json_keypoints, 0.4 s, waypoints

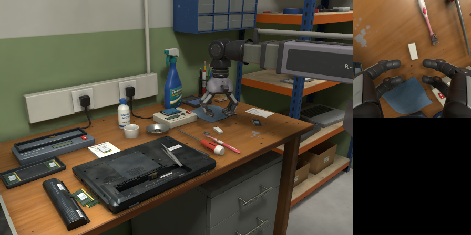R 511 -328 57, 1 1 -100, 97 24 1, 38, tips 18 -27 131, 18 27 131, -18 27 131, -18 -27 131. Camera 554 769 463, 10 -93 -36, -99 -10 -1
{"arm": {"points": [510.4, -328.4, 177.3, 482.8, -334.9, 57.1, 539.3, -320.6, 57.5], "thumb": [18.4, -27.3, 130.8], "index": [18.4, 27.0, 130.9], "middle": [-18.4, 26.5, 130.7], "ring": [-18.4, -27.0, 130.7]}}

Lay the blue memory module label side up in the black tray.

{"arm": {"points": [379.9, -404.7, 177.3, 350.6, -406.4, 57.3, 408.9, -402.8, 57.3], "thumb": [18.4, -27.4, 130.8], "index": [18.4, 26.5, 130.9], "middle": [-18.4, 25.9, 130.8], "ring": [-18.4, -26.5, 130.6]}}
